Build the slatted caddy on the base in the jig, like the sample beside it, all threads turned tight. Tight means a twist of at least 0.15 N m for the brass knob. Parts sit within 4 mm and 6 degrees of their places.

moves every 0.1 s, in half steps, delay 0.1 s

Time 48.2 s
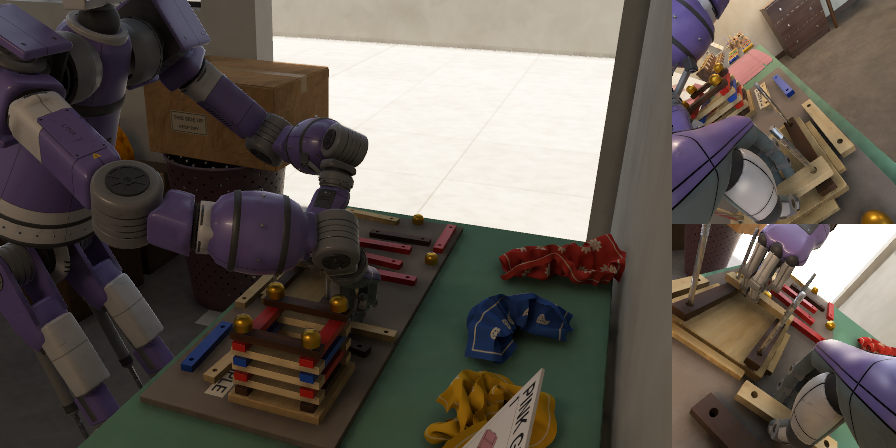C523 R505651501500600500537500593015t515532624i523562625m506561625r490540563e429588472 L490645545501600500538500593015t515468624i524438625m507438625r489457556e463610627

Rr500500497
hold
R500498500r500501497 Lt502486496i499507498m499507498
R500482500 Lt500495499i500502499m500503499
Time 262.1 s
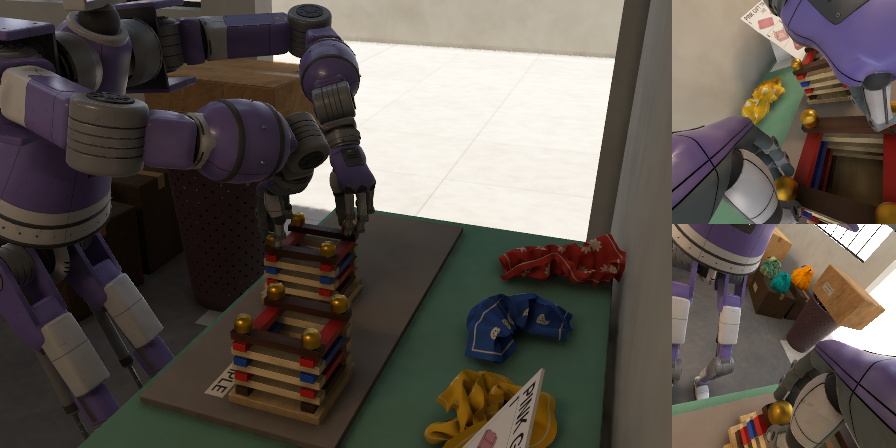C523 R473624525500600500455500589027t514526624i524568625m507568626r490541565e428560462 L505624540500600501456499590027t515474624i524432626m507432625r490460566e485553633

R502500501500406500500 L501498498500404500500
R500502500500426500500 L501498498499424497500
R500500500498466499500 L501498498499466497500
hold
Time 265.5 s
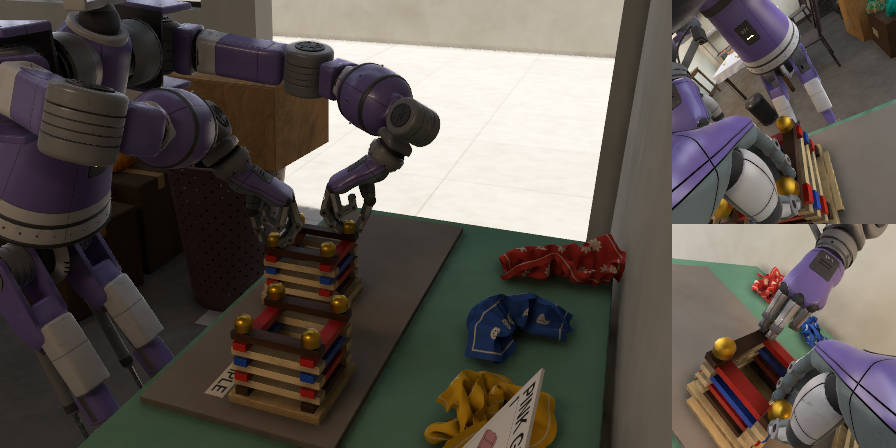C523 R472624525500600501599500483017t515531624i525563625m506564625r490543556e425557459 L506624539500600499599500483017t516469624i524437626m506437625r490457556e485565587

R502498501498570499500e547520554 L499498497503570499500
R500498500498530499500 L498498499501530498500
hold
hold
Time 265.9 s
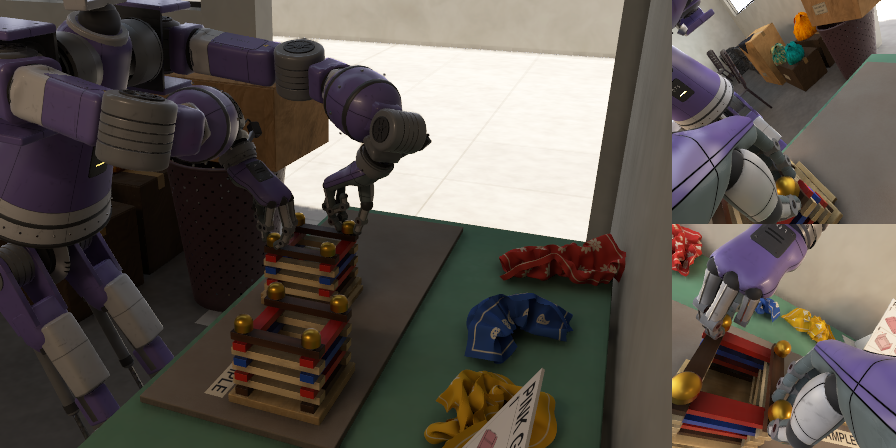C523 R473624526500600500577500437017t515531624i524563625m506564625r490543556e435561469 L506624539500600500577500437017t516469624i524437625m506437625r490457556e482562578

Rt503522492i498489497m500489496 Lt499480493i499511496m500510496
R501496498500492500500t501508498i499496499m500496499 L498496499500492500500t499492498i499504499m500504499
R501496498502456501500t500499500i500501500m500501500 L500496500500454500500t500501500i500499500m500499500
R501498498502414501500t500499500i500501500e442472437 L500498500500414500500t500501500i499498500
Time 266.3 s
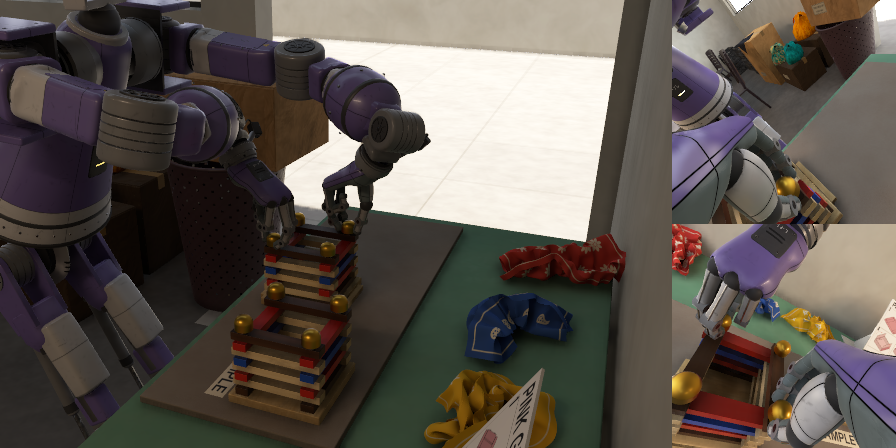C523 R473624526500600500579500438018t515530624i524563625m507564626r490543556e435561469 L505624539500600499579500438018t516470624i524438625m506436625r490457556e482562579

R498498499500392500500t500499500i500502500m500502500 L500500500500394500500t500501500i499498500m500499500e524506570
R497500498500386500500t499499500i500503500m500503500 L501500503500388500500t501502500i499498500m500498500
R498500499500388500500t499498500i500504500m500504500e429466448 L501500503500390500500t501503500i500497500m500497500e522500611
R497502501502396501500m500502500 L501500503499396502500
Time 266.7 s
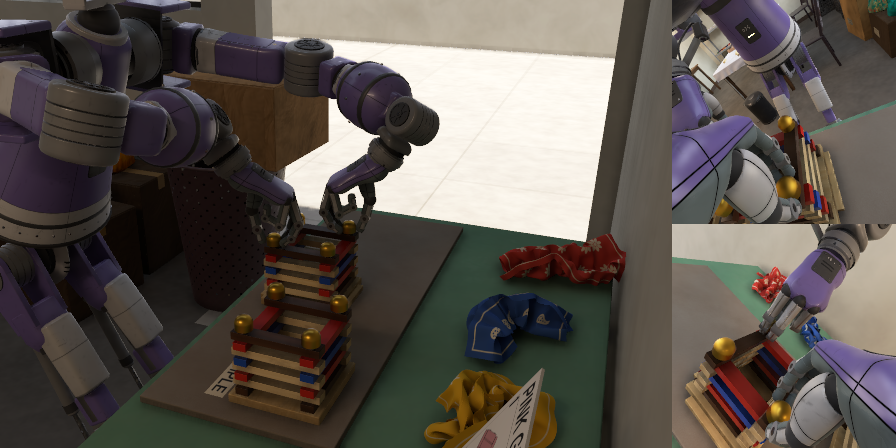C523 R473624525499600500600501504023t516528625i524566625m506566626r490543556e421555456 L505624539501600500600499505023t515472624i523434626m506434626r490457556e487564593

R500498500502414501500t500498500r500499502e479442492 L501498503499414502500t500501500r500501501
R501498498503434499500i500499500r500499505 L501498503499434502500r500501505
R501498498503446499500i499499500r500498506 L499500502497446501500t499500500r500501505
R501502498500450500500r500498506 L499502502498450499500r500501505e498492555
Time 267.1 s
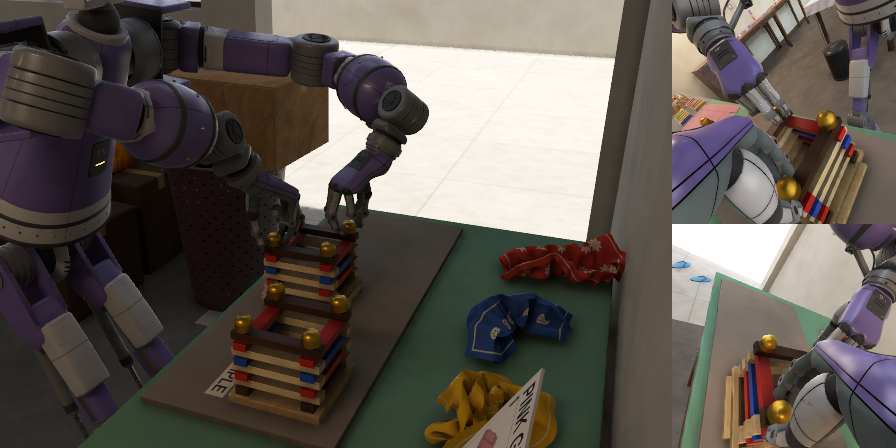C523 R472624525500600499578501563027t515526625i525568625m506568626r490542558e416545453 L506623540500600501577499563028t516474624i524432626m506432625r490458558e488564612

R503500499498448499500r500499505e509500505 L500500500500448500500r500501505
R502500501500446500500e501550491 L500500500500446500500r500501504
R500500500502442501500r500500502e498578487 L500500500500444500500r500501503
R498500499502440501500e505580496 L500500500500442500500
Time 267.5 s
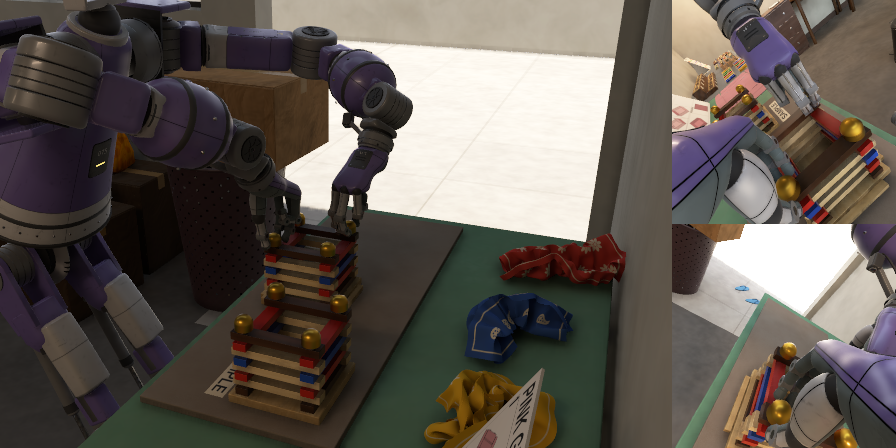C523 R473624525500600499549501587027t515525625i524568625m506568626r490540565e417545454 L505624540500600501548499588028t515474624i524432626m506432625r490459564e487561623

R498500499500440500500r500500501 L499502502500440500500e492464537
R500500500500436500500 L499500502498438499500r500500501
R502500501500434500500 L499498502498436499500
R502500501500436500500 L499498502499438502500
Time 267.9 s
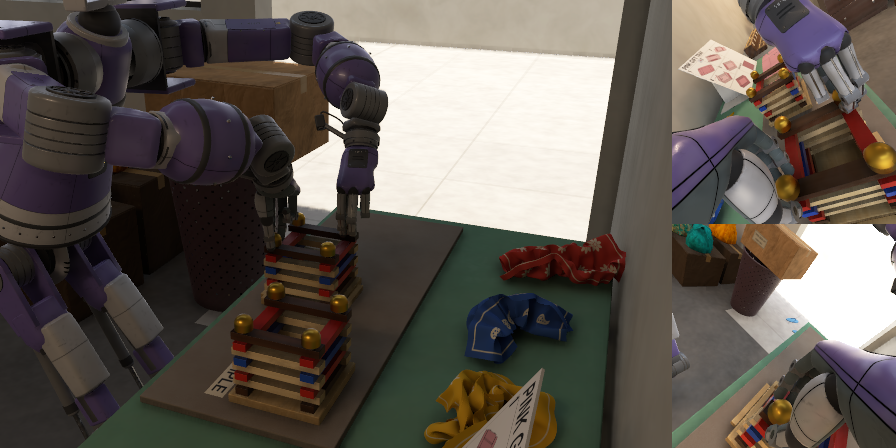C523 R473624525500600500506500600027t515525625i524568625m506568626r490540566e420558455 L505624540501600501506499600028t515474624i524432626m506432625r490460566e486555630

R500500500500438500500 L498500499499438502500e497480505
R500500500500440500500 L497502498500440500500e499516506
R502502501498440499500 L498500499500438500500e499542509
R502502501498426499500 L502500501500424500500e502554497
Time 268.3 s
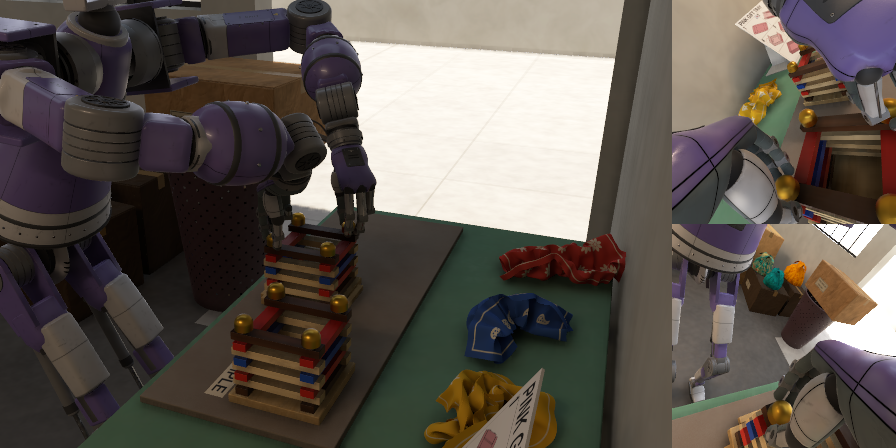C523 R473624525500600500461499592027t515525625i524568625m506568626r490540566e428561462 L505624540500600501462499592028t515475624i524432626m506432626r490460566e485551632

R502502501498408499500 L503500499500406500500
R502498501500424500500 L502498497498422499500
R500498500499464502500 L501498498499462497500
hold
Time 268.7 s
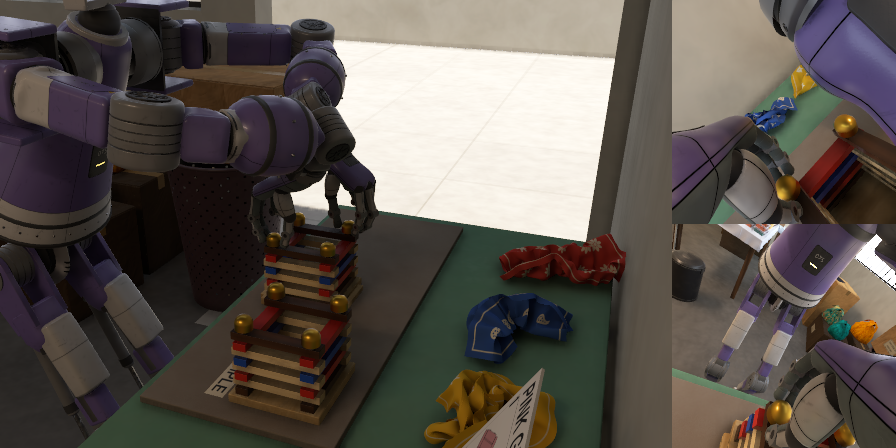C523 R473624525500600501417500556027t515525625i524568625m506568626r490540566e438562473 L505624540500600500417500556028t515475624i524432626m506432626r490460566e486560628

R501500498498500499500
Rt500502499m500499499 Lt500499500i500502500m500501500
R500502500t500507499i500496500m500494499 Lt500495500i500506500m500506500
R500504500t500506500m500495500 L500502500i500506500
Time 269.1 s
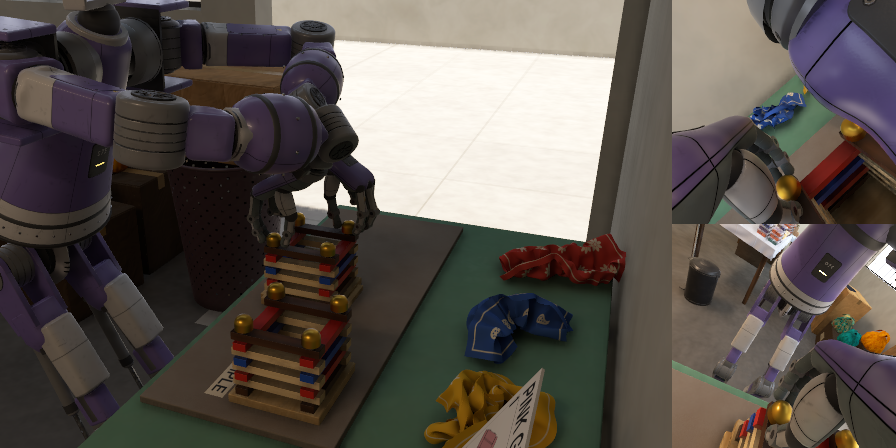C523 R473624525500600500415500552027t515526625i524568625m506568625r490540566e439562474 L505624540500600500415500552028t515474624i524432626m506432626r490460566e486560627

Ri500496500m500496500 Lt500495500i500502500m500506500
Rt500500499i500499500m500499500 Lt500499500i500503499m500502499
Rt501511496i499495498m500494497r500500498 Lt501490497i499508497m500506497r500500498
Rt502521493i499490497m499490496r500500497 Lt502480493i498513496m499511495r500500497
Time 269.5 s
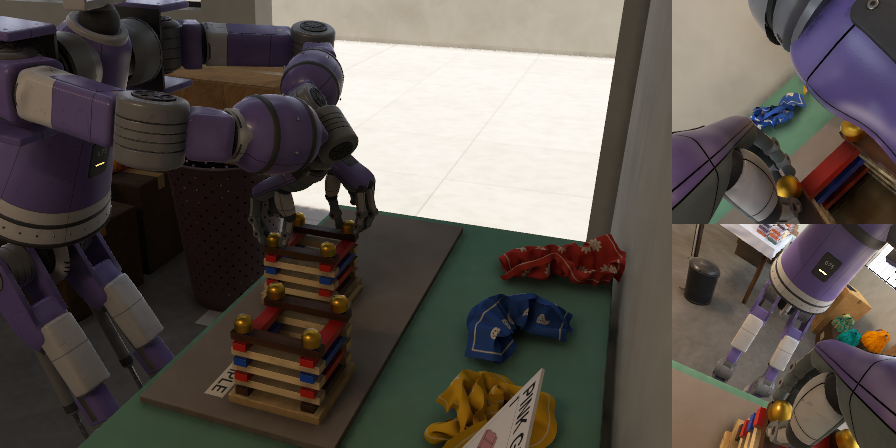C523 R473624525500600500415500552021t515529624i524565626m506565626r490540566e439563474 L505624540500600500415500552021t515471625i524435626m506436626r490460566e486560627

R501500498500526500500t502525491i498488496m499487495e486494480 L500502500499526502500t503474490i497516495m499514494
R501500498498566499500i498488496m499488495r500500497 L499502502501568503500r500500497
R498500499498586499500t502524491i498487496m500487494r500500497e450496440 L499502502502588501500r500500497e491470534
R500500500501582498500m500486494 L499502502500582500500t502476491i498516495
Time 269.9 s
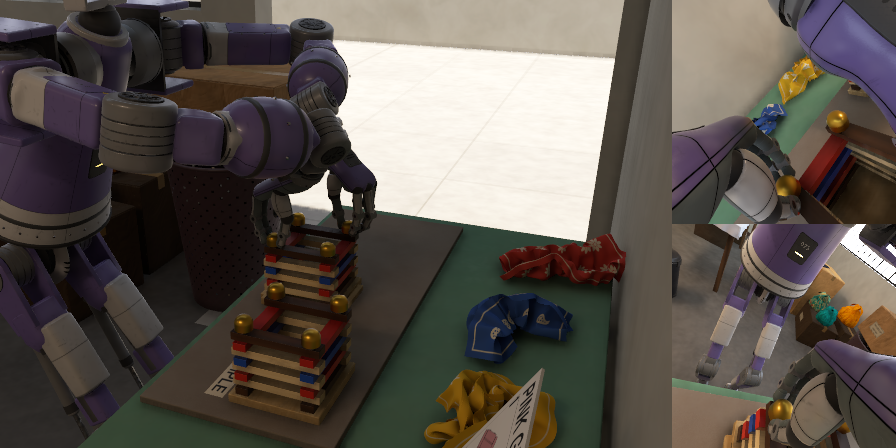C523 R473624525500600499434501575017t515532624i524564625m506564625r490540562e436562470 L505624540500600501435499576018t516469624i523436626m506437625r490460562e485559631

R500500500503572499500m500487495r500500497 L499502502500572500500r500500497
R500500500501570498500e455488459 L500502500500570500500
R500500500500570500500r500501497 L502502501500570500500r500499497
R500500500500568500500 L502502501500570500500e503546488
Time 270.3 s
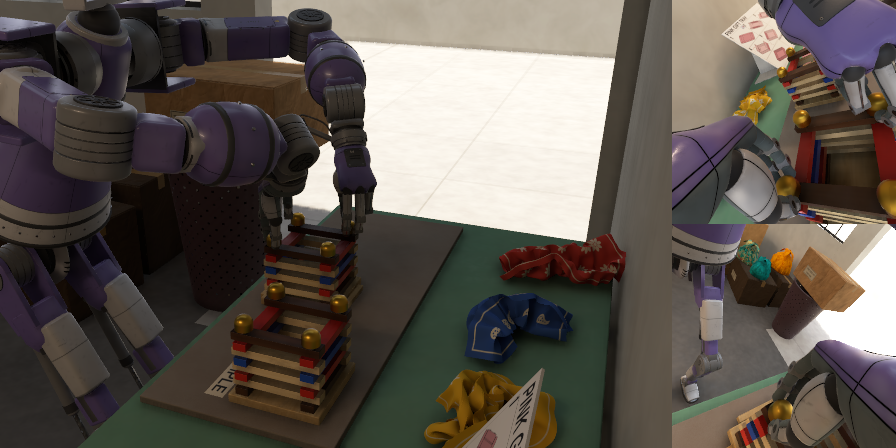C523 R473624525500600499489501599017t515531624i524563625m507564625r490540558e423560457 L505624540500600500490500599017t516469624i524436626m506438625r490459559e485556632

R501500498501568498500 L500500500500570500500e503570479
R501500498501568498500r500501499e466460475 L500500500499570502500t501475490m500512495r500499498
R501500498500570500500 L500502500500572500500
R501500498500570500500 L500500500500572500500
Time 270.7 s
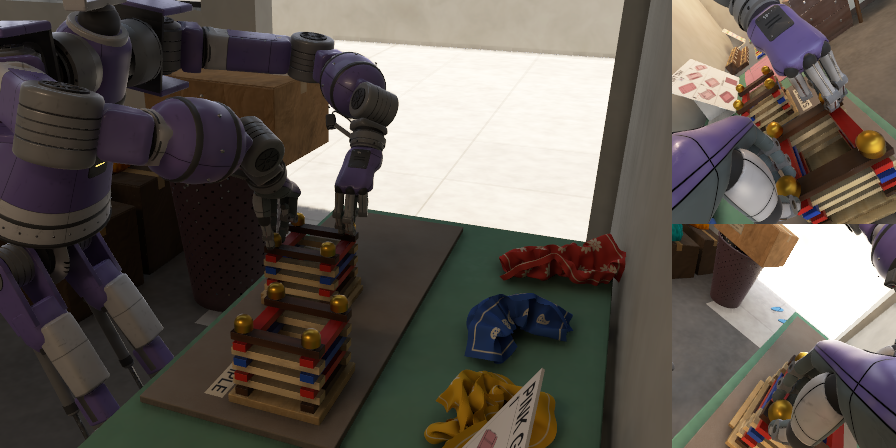C523 R473624525500600499539501592017t514531624i524563625m507564625r490542557e416552452 L505624540500600500541500591017t515469624i524437626m506438625r490458556e486567626

R500500500500566500500t504525490r500501499e487474495 L500500500500568500500
R500500500500566500500e485516491 L501500498501568498500
R500500500500568500500e484558488 L501500498501570498500
R500502500500582500500e493580496 L500502500501584498500
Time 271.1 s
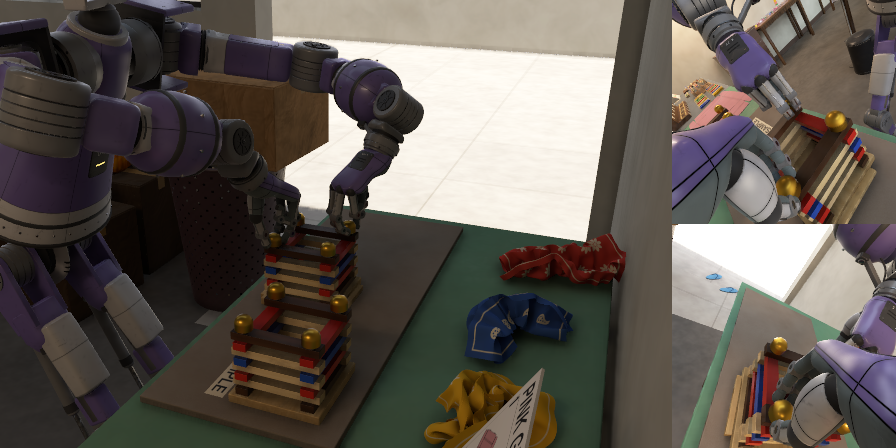C523 R472624525499600500573501568017t513532624i524563625m507565625r490543556e414551451 L505624540500600499576500565017t516469624i524436626m506438625r490458556e487568616

R503500499500592500500t508524491m499486494 L500500500501592498500e499486397
R504498498499564497500 L500500500503562499500
R504498498499526497500
L501500503501504498500
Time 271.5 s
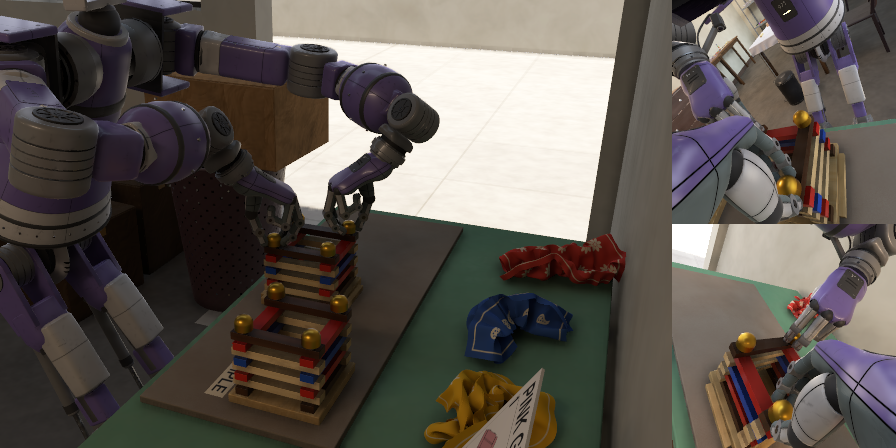C523 R472624525500600500597500525017t512532624i525563625m506564625r490543556e415563452 L505624539499600500598501521017t518469624i524436626m505439625r490458556e487567598

Rt509525490 Lt498475491m500510496r500499500
hold
Lt497475490
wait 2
R503498499500518500500t510525490m499486494 L500500500500526500500
R503500499500532500500 L500500500500552500500
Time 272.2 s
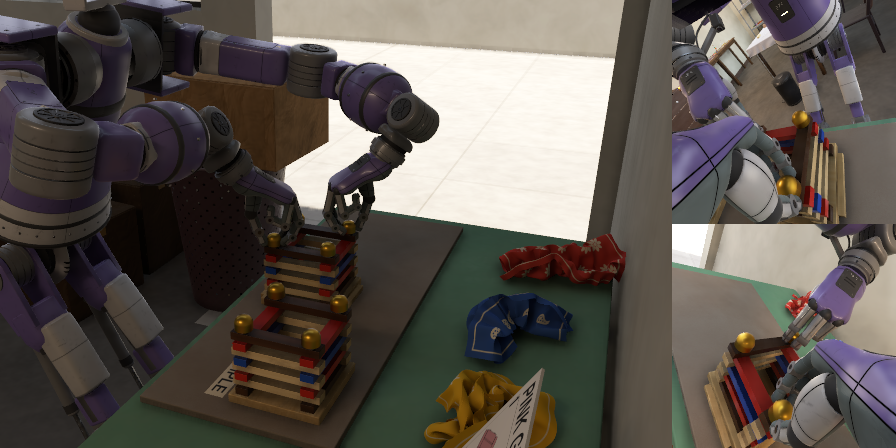C523 R472624525500600500597500523017t513532624i525563625m506564625r490543556e416564452 L505624539500600500598500519017t517469624i524436626m505438625r490457556e487567595

R503500499500538500500 L500500500501562498500
R501498498499536502500 L500500500501558498500
R501498498497526501500 L502500501501538498500t496475490
hold
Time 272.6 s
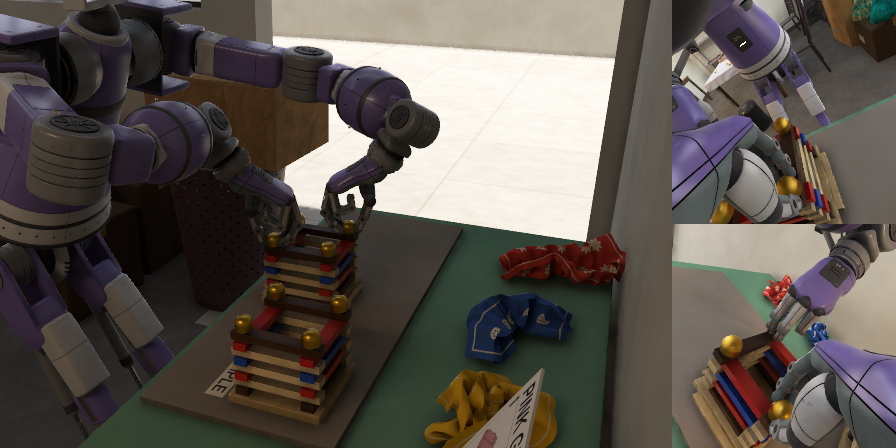C523 R472624526500600501600500500017t514532624i525562625m506564625r490543556e419567455 L505624539500600500598500481017t517469624i524436626m505439625r490457556e485566586

L501500503
hold
hold
R502498497500480500500t510525490i496488496 L502500501500516500500t494475490
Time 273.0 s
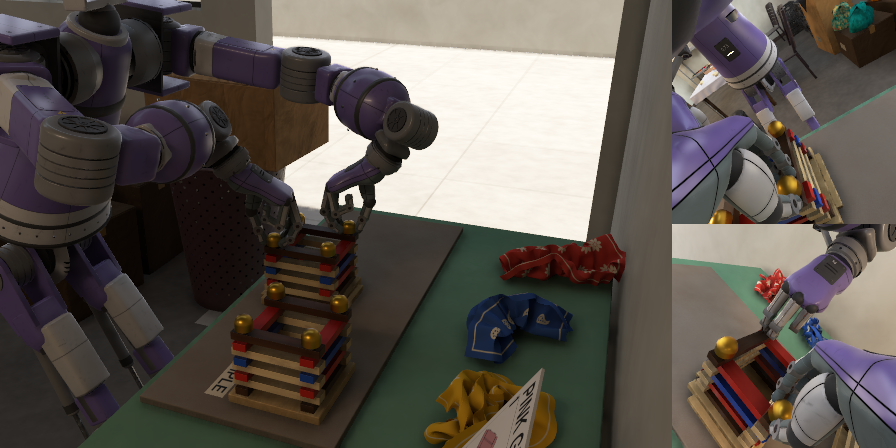C523 R472624526500600500600500496016t514532624i525562625m506564625r490543556e420567456 L505624539500600500597500475017t518469624i524436626m505439625r490457556e484566585

R502498497500462500500 L502500501500530500500
R502498497500470500500 L500500500501524498500
hold
hold
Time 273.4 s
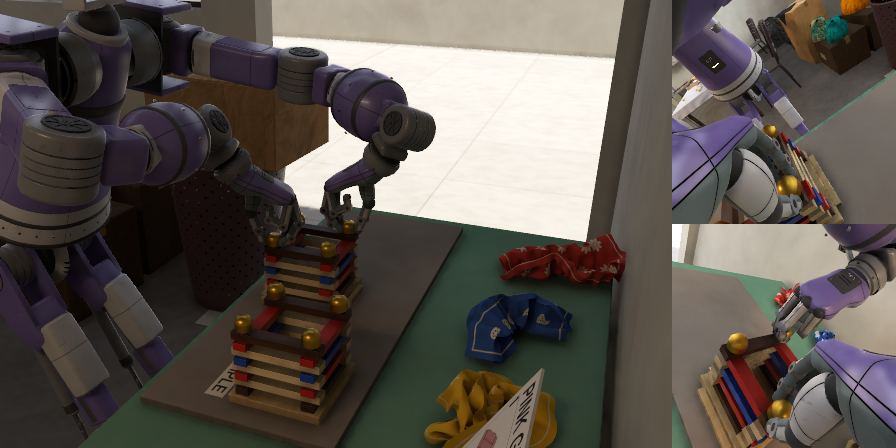C523 R472624525500600500599500514017t518531624i524564625m505563625r490543556e416566453 L505624539500600500592500462017t517469624i524436626m505439625r490457556e483566582

hold
Lt493475490m501509496
Rt505525490
hold
hold
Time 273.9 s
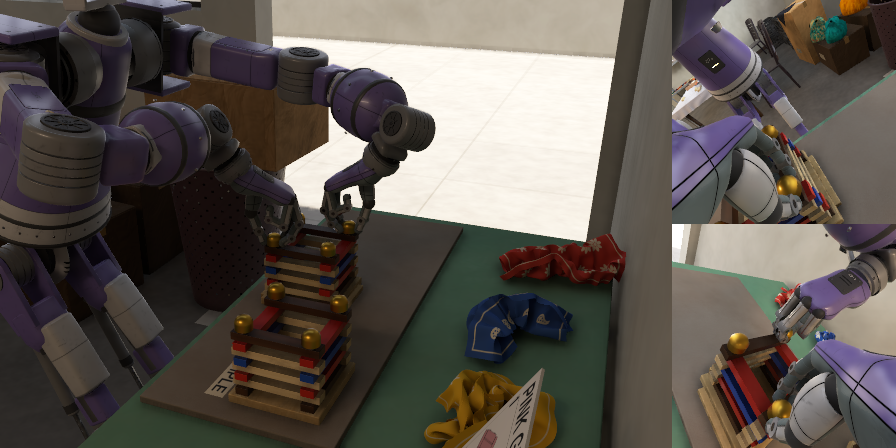C523 R472624525500600500599500514017t518531624i524564625m505563625r490543556e416566453 L505624539500600500592500462017t517469624i524436626m505439625r490457556e483566582

Rt502513496i499493498m500494497 Lt496487496i499508498m500504498
Rt501500500i500499500m500499500 L501498503t501500500i499500500m500501500e502490501
Rt500499500i500501500m500501500 Lt500501500i500499500m500499500
R501494498t500499500i499502500m500502500 L502496501t500501500i500498500m500498500
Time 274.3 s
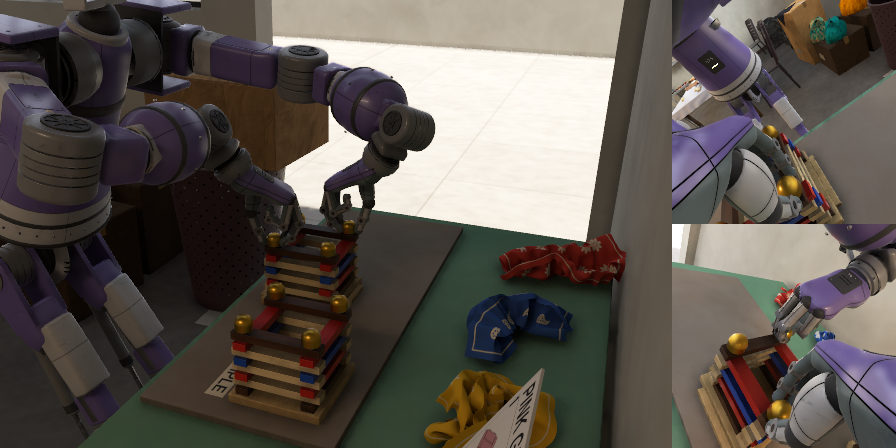C523 R473624525500600500599500514019t518529624i524564626m505563625r490543556e416566453 L505624539500600500592500461019t517471624i524435626m505438625r490457556e483565582

R498480499t500499500i499502500m500503500 L502480501t500501500i500498500m500498500
R499460495t500498500i500502500m500503500 L500458504500496500500t500502500i500497500m500498500
R496434475t499491500i500508500m500508500r500499504e476452481 L500430516500486500500t499508499i500493499m500491499r500501504
R495414450t498491500m501508500r500498506e452438471 L498408527500474500500t499509500i500492500m501489500r500502506e519444562
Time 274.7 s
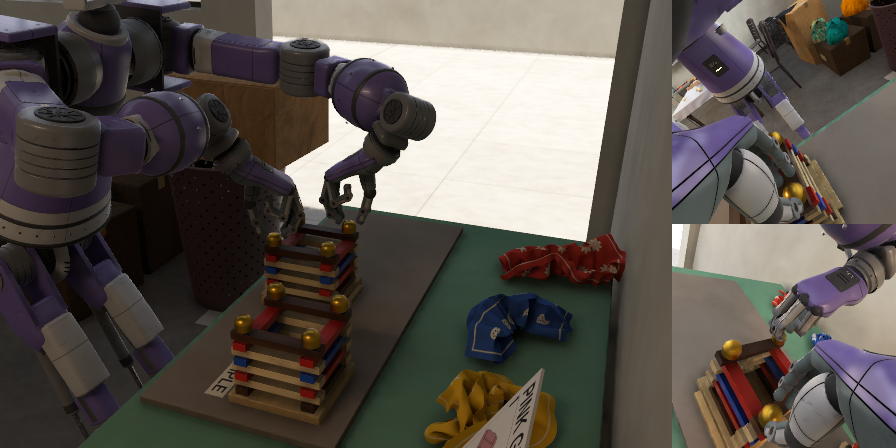C523 R472618524500600500599500514024t518527624i524567626m505567625r490543556e416563452 L505618540500600500593500463024t517473624i524432626m505435626r490457556e484563583

R491416425r500498508 L496414542498460499500t499507500i500494500m501492500r500503507e522444585
R488434407t498497500 L494436552499448502500t499503500i500498500r500501505e516462603
R487462392r500500504 L495466560499444502500t499501500r500501504
R487482392r500500502 L496486561499442502500
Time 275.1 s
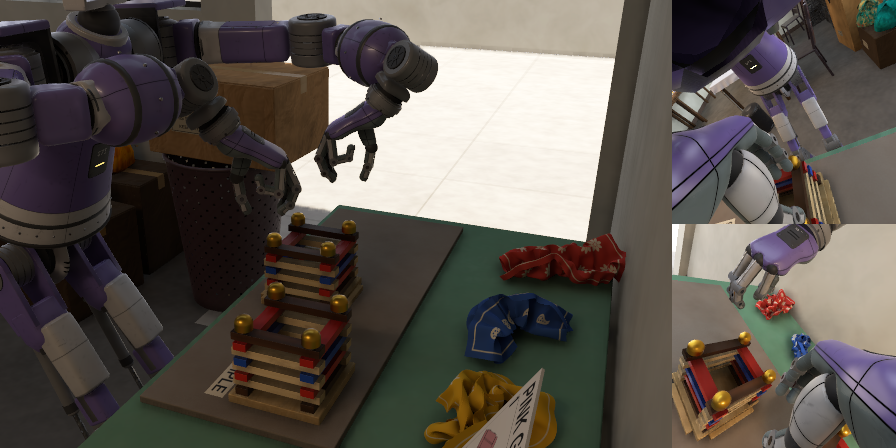C523 R470602507500600500599500514040t516519624i523575626m506574625r490540564e401552445 L505602549501600500600499494040t516481624i524426626m506426625r490460564e488552600

R490494415 L496498561499442502500
R494500448 L495502560501444503500r500500501
R498502476 L495502560501444503500
R499500490 L496500561500444500500
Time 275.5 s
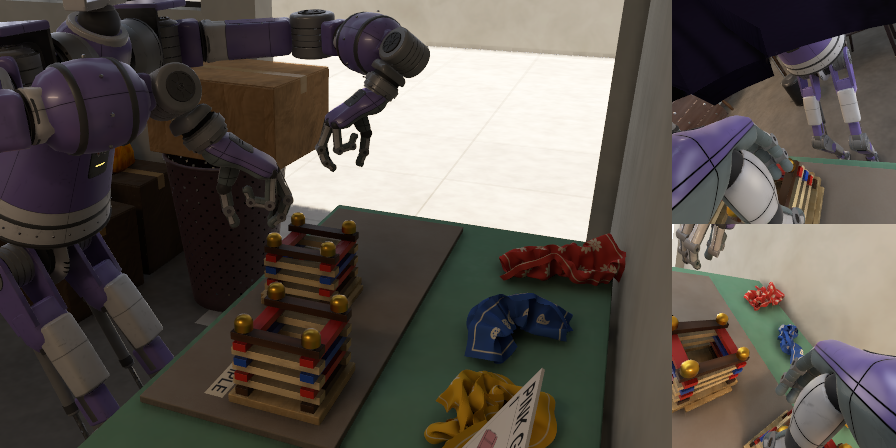C523 R469601491500600500599500514040t515519624i523575626m506574625r490540566e385553441 L503601562500600500593500536040t515481624i524426626m506426625r490460566e487553624

L496500558500444500500
R500500500 L496500554499448502500
L498500543499460502500
L498500527500476500500
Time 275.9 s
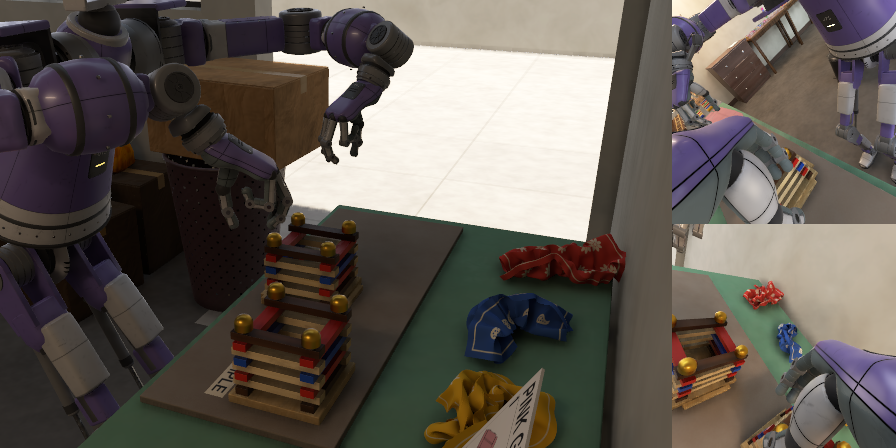C523 R469601491500600500599500514040t515519624i523575626m506574625r490540566e384553441 L503601575500600500570500571040t515481624i524426626m506426625r490460566e478554647

L500500512500488500500
L501500503
hold
hold
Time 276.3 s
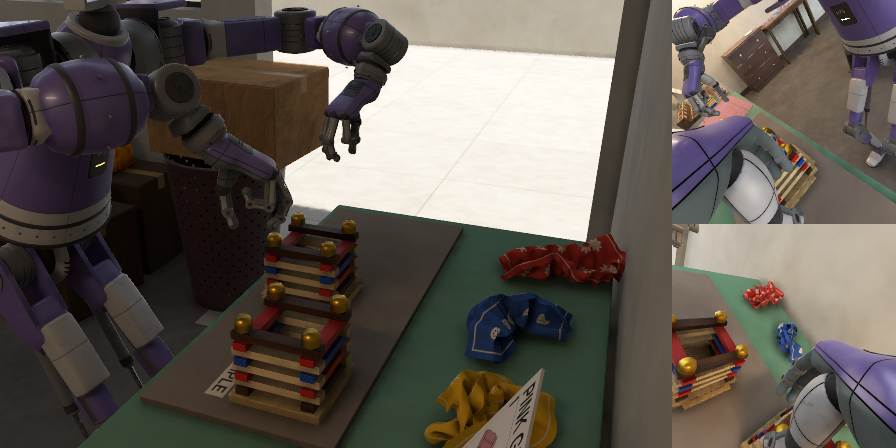C523 R469601491500600500599500514040t515519624i523575626m506574625r490540566e384553441 L502601577500600500566500575040t515481624i524426626m506426625r490460566e477555650

hold
hold
hold
hold
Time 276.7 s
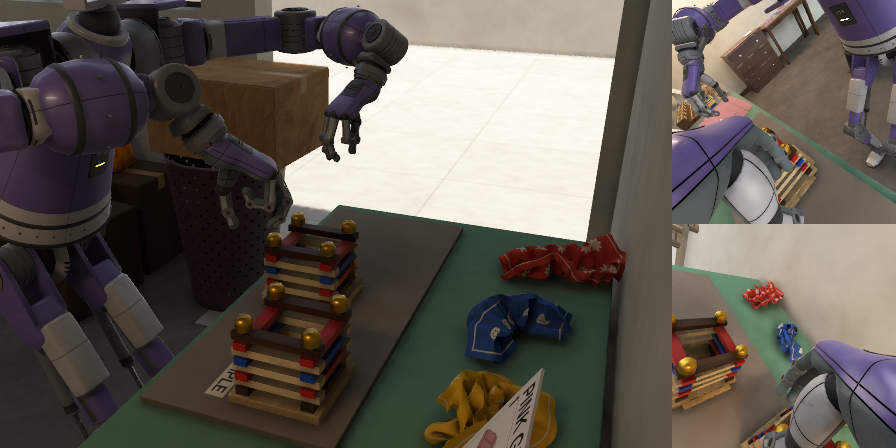C523 R469601491500600500599500514040t515519624i523575626m506574625r490540566e384553441 L502601577500600500566500575040t515481624i524426626m506426625r490460566e477555650

hold
hold
